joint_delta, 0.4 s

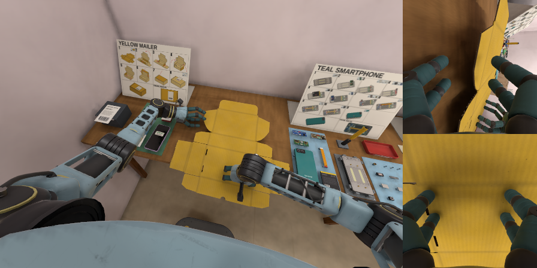R joints 37 38 -77 120 32 -88 -12, 360 -87 12, 21 0 -98, 3 100 0, 90, tips 18 -53 131, 19 53 131, -19 53 131, -19 -53 131. L joints 41 16 -22 37 97 -71 74, 611 128 49, 24 -88 -41, -3 -42 91, 55, tips 19 35 131, 19 -36 131, -19 -36 131, -19 35 131. Torso joints 742. Base. Head 12 55. Camera 130 24 629, 56 11 -82, 21 -98 0

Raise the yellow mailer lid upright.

R500497499493503501497499t501501501i500500500m500499500r500501500 L475456480562466561556501t500500500i500500500m500500500r500500500 B500500500
